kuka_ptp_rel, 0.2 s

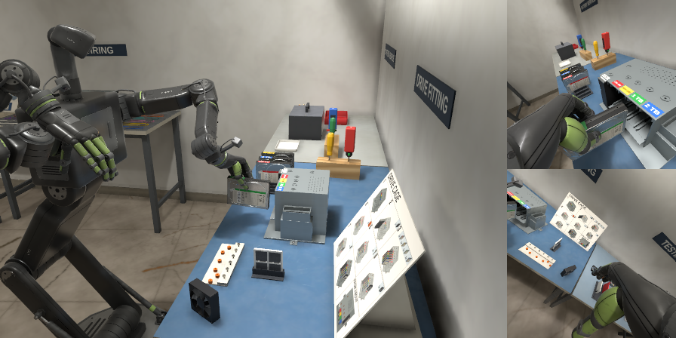R joints 58 102 -15 128 103 -88 34, 311 -368 379, 0 0 -100, 100 0 0, 96, tips 15 -12 123, 21 106 124, 4 106 125, -13 107 122, -28 104 102. L joints 100 15 -115 95 -115 101 -11, 540 127 147, 40 1 -91, -14 -99 -7, 14, tips 16 -32 124, 22 -61 126, 4 -60 125, -12 -58 122, -28 -57 109. Torso joints 421. Base. Camera 828 -1040 676, -21 91 -37, 98 21 -3

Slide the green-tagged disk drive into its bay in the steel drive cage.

L: PTP_REL {A1 -0.40, A2 -0.36, A3 0.11, A4 -1.86, A5 0.06, A6 -0.38, A7 -0.26}
L: GRIP(0.0)
